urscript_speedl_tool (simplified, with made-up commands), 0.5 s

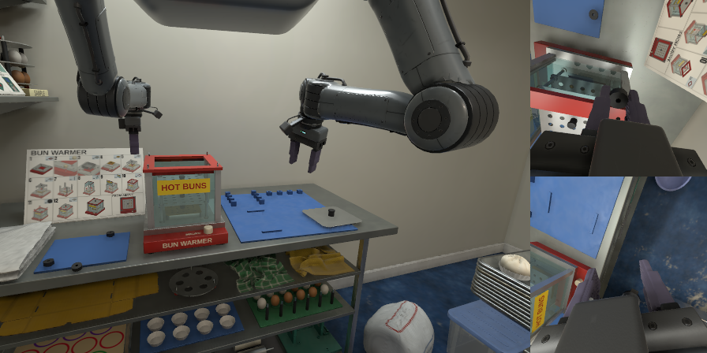R 118 163 824, -4 94 34, 77 24 -59, 56. L -471 186 1042, -1 100 0, -41 0 91, 24. Base. Camera 482, 1 25 97, 100 -5 0

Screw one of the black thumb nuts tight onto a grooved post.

right: speedl(in_tool([0.000, 0.000, 0.000, 0.00, 0.00, 0.00]), a=5)
right: rq_move(102)
left: speedl(in_tool([-0.090, 0.042, -0.026, 0.01, 0.01, -0.85]), a=5)
left: rq_move(255)
set_base([0.000, 0.000, 0.000])
